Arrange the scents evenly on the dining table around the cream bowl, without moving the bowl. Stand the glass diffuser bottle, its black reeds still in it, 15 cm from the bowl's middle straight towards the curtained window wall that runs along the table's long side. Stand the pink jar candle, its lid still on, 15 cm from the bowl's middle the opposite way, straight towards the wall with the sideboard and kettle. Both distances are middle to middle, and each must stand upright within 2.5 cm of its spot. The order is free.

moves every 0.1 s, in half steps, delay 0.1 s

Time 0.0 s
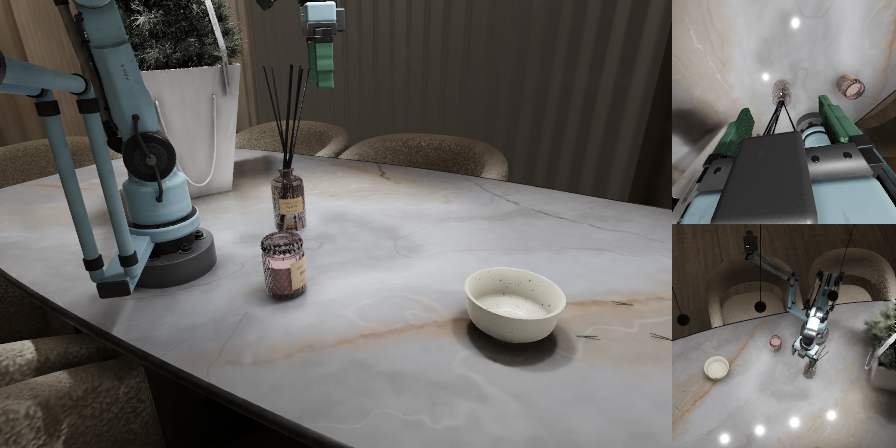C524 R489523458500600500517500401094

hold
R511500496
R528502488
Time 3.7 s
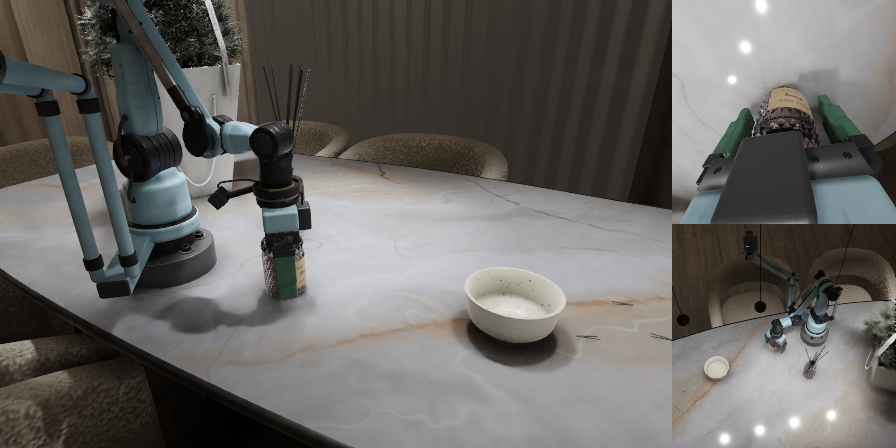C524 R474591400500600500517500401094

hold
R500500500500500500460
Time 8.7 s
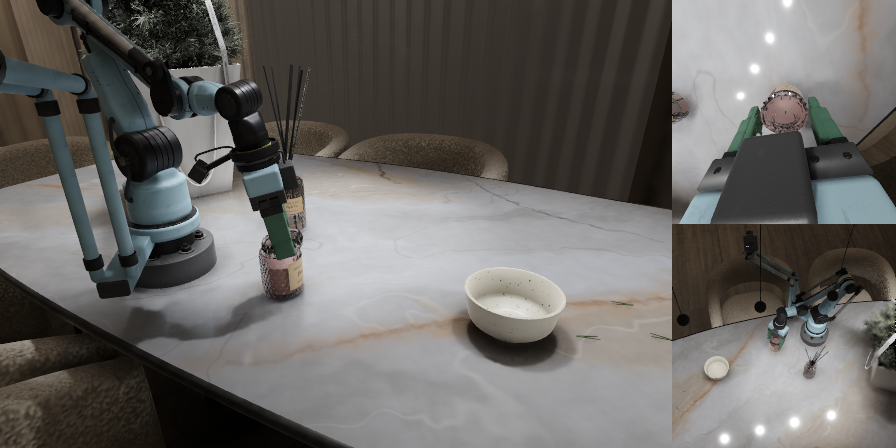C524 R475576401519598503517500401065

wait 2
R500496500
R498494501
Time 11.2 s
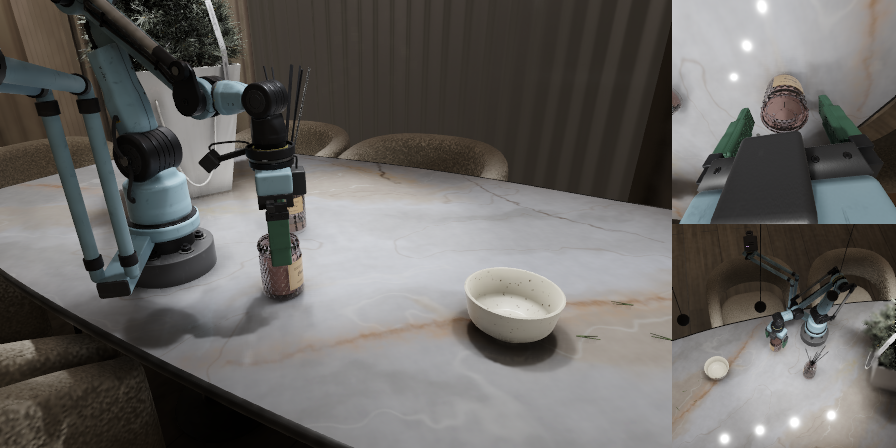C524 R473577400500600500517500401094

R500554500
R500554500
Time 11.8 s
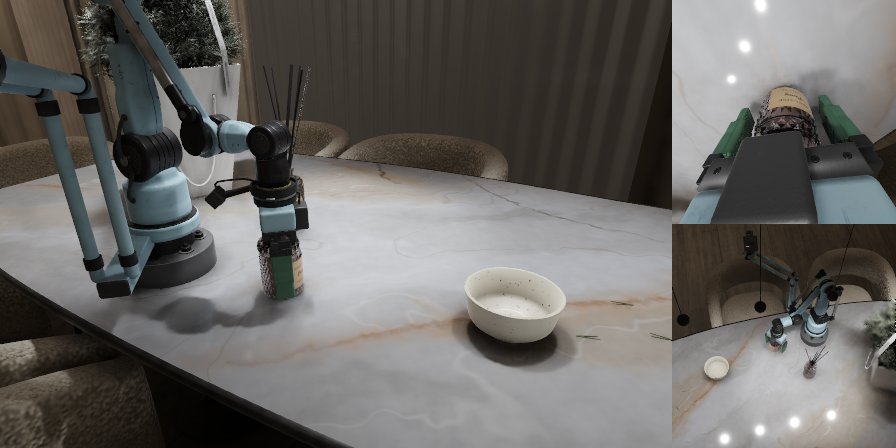C524 R473591400500600500517500401094

hold
R500500500500500500460
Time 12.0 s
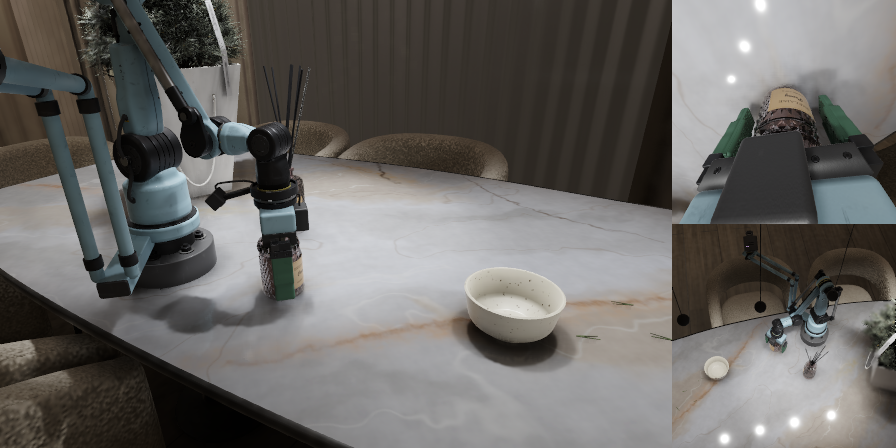C524 R473591400500600500517500401094

R500500500500500500460
R500500500500500500460
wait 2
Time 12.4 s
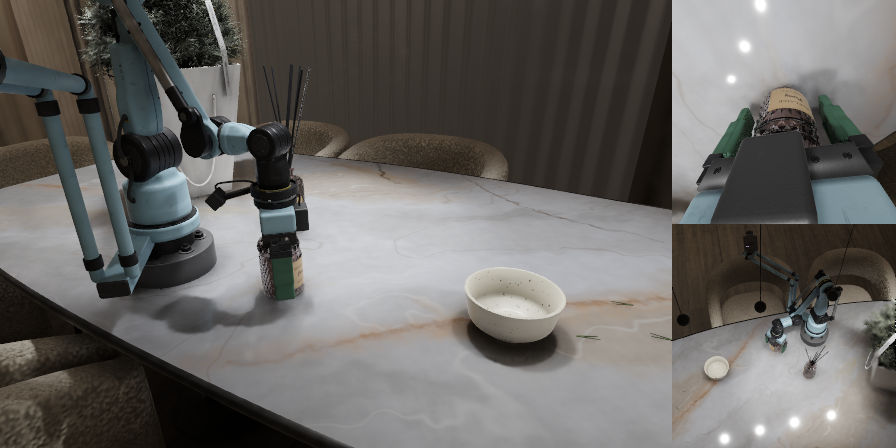C524 R473591400500600500517500401094

R500500500500500500470
hold
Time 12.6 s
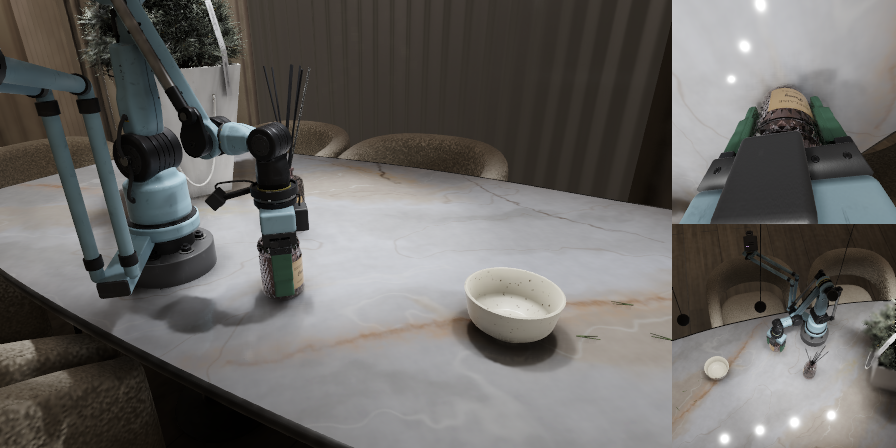C524 R473591400500600500517500401067

hold
R501494502
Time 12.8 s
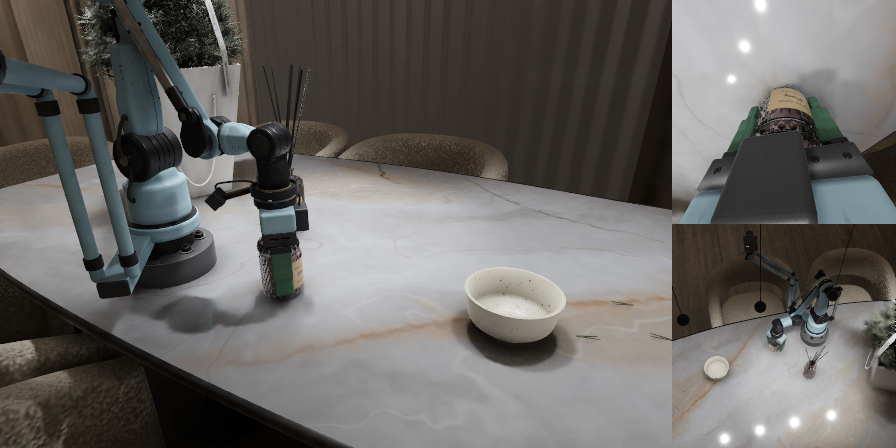C524 R473591400500600500517500401067

R501486502
R500474500
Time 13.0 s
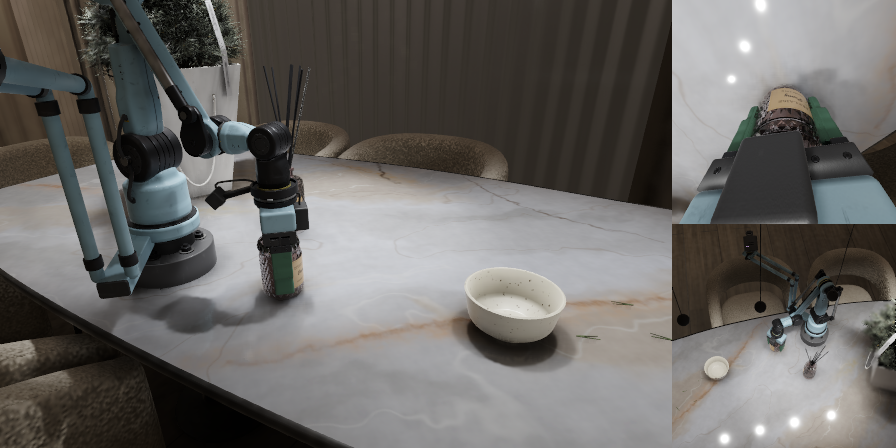C524 R473591400500600500517500401067

R502462499
R500458500
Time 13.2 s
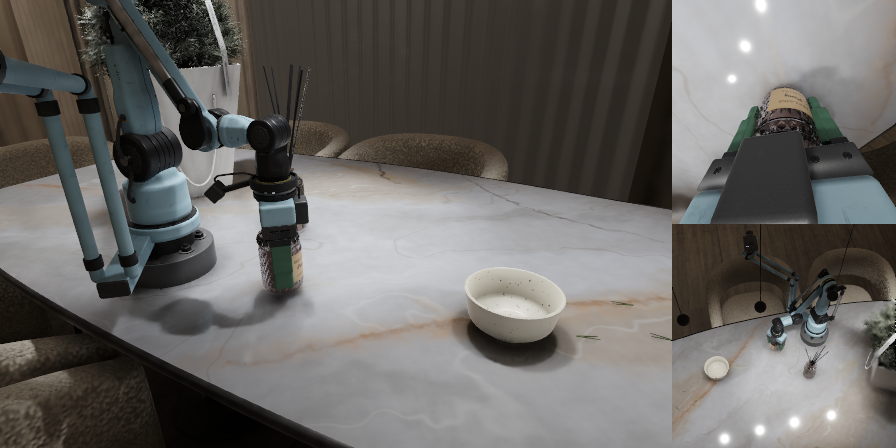C524 R473587400500600500517500401067

R500464500
R500478500
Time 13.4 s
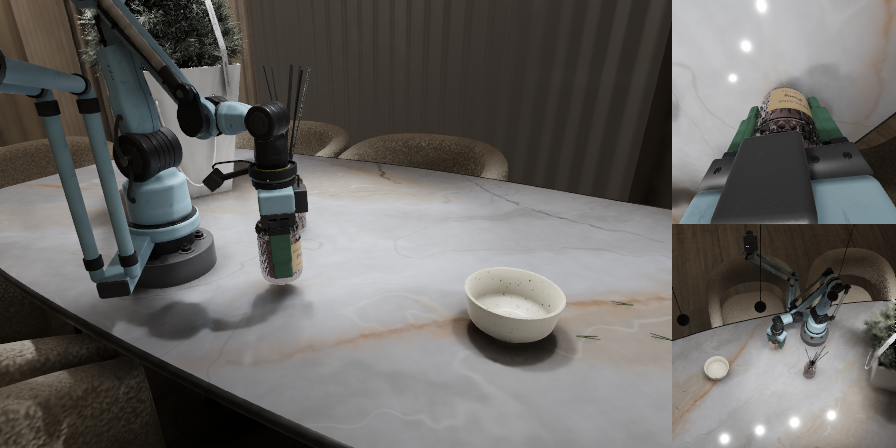C524 R473583400500600500517500401067

R500490500
hold
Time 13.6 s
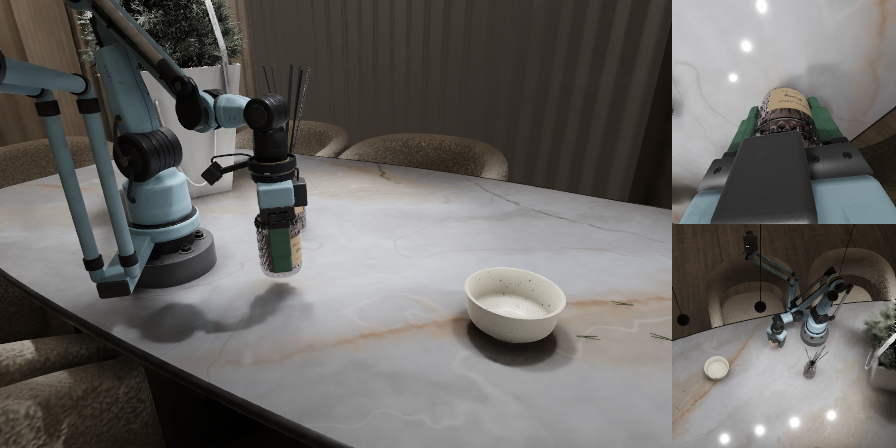C524 R473581400500600500517500401067

hold
R515496484500496500500
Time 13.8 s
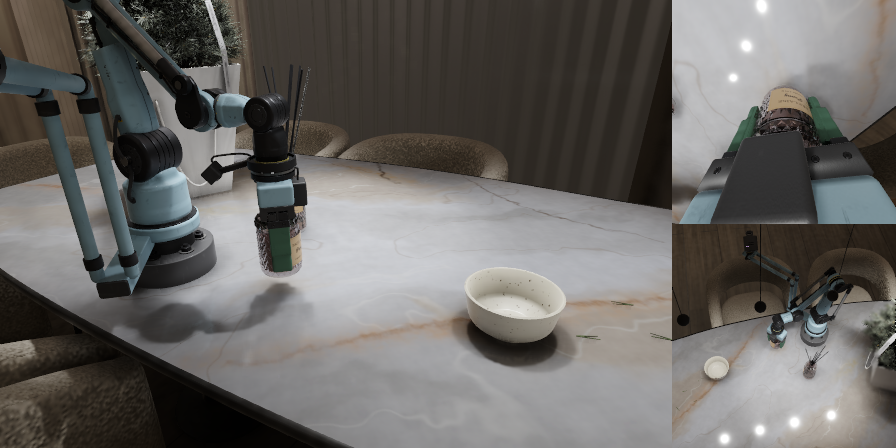C524 R473581400500600500517500401067

R533494467500492500500
R552492450500488500500
